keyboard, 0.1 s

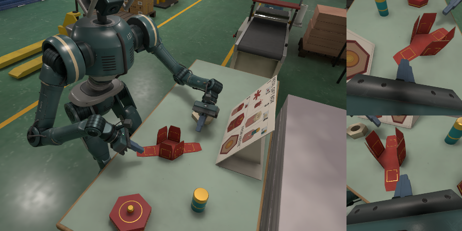R -74 702 626, 73 67 12, 25 -10 -96, 0. L 173 701 767, -30 68 -67, -84 15 52, 0. Base. Camera 771, 5 63 77, 100 -8 0

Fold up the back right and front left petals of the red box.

R> a10 f10 w9 i1 e2 l2 L> d10 f10 s9 k2 e2
